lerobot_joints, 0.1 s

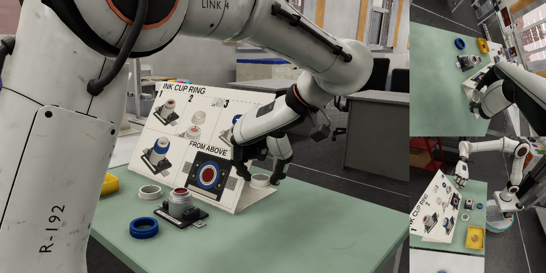R joints 16 14 91 18 91 -161, 639 0 102, 41 6 -91, -15 99 -1, 22, tips 21 37 176, 22 96 178, 9 63 92, -14 60 82, -31 58 75. Torso joints 296. Camera -11 -232 371, 84 48 -26, 50 -87 1
{"j1.pos": 15.6, "j2.pos": 14.3, "j3.pos": 90.8, "j4.pos": 17.7, "j5.pos": 90.5, "j6.pos": -161.2, "grip.pos": 16, "thumb_x.pos": 21.3, "thumb_y.pos": 36.7, "thumb_z.pos": 176.5, "index_x.pos": 21.6, "index_y.pos": 95.8, "index_z.pos": 178.1, "middle_x.pos": 9.1, "middle_y.pos": 63.3, "middle_z.pos": 92.0, "ring_x.pos": -14.5, "ring_y.pos": 59.6, "ring_z.pos": 82.2, "little_x.pos": -30.7, "little_y.pos": 58.1, "little_z.pos": 74.9, "t1.pos": 295.8}

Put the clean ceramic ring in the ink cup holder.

{"j1.pos": 11.5, "j2.pos": 8.0, "j3.pos": 97.3, "j4.pos": 20.8, "j5.pos": 84.1, "j6.pos": -153.9, "grip.pos": 5, "thumb_x.pos": 22.3, "thumb_y.pos": 46.2, "thumb_z.pos": 174.4, "index_x.pos": 22.6, "index_y.pos": 86.2, "index_z.pos": 176.1, "middle_x.pos": 9.1, "middle_y.pos": 63.3, "middle_z.pos": 90.5, "ring_x.pos": -14.4, "ring_y.pos": 60.7, "ring_z.pos": 80.1, "little_x.pos": -30.6, "little_y.pos": 59.0, "little_z.pos": 73.5, "t1.pos": 295.7}
